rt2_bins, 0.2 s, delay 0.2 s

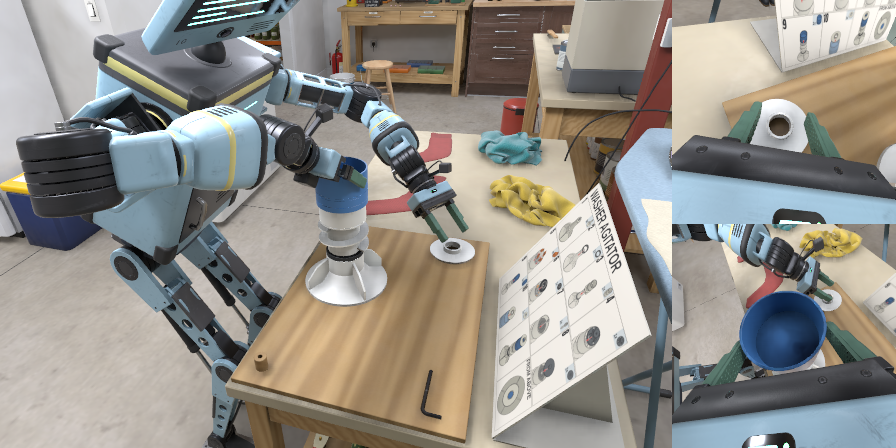R 412 -86 1045, 21 75 -63, 96 -26 0, 108. L 638 103 832, 64 -47 -61, -60 -80 -1, 60. Camera 698 -890 1443, -29 81 -51, 95 31 -5

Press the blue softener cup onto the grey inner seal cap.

0 124 114 139 129 129 128 0 128 128 119 128 129 127 115
